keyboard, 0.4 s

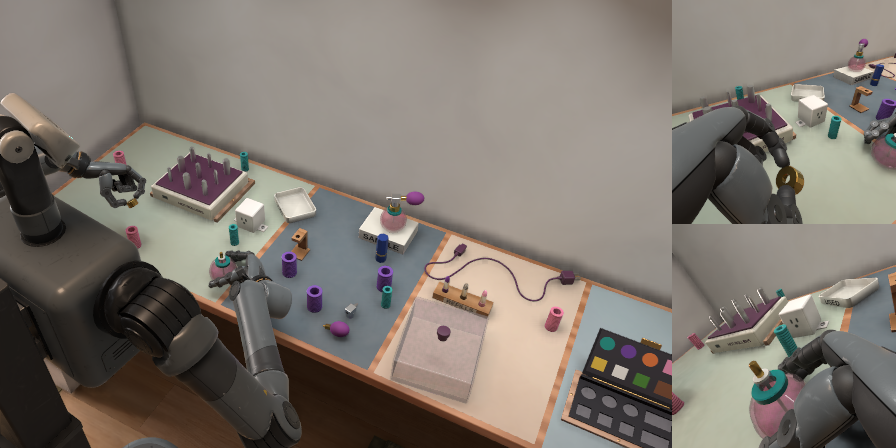R -244 1198 1106, -84 46 30, 35 1 94, 83, tips 17 -3 124, 28 94 127, 6 98 124, -13 40 66. L -478 1090 1230, 44 81 -39, -66 0 -75, 10, tips 17 -27 108, 25 -62 109, 6 -45 64, -14 -43 56. Base. Camera 1230, 2 68 73, 100 -3 0

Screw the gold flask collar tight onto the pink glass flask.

R> f1 x10 thumb 0 6 0 index -1 -6 -1 middle 0 -6 0 L> x10
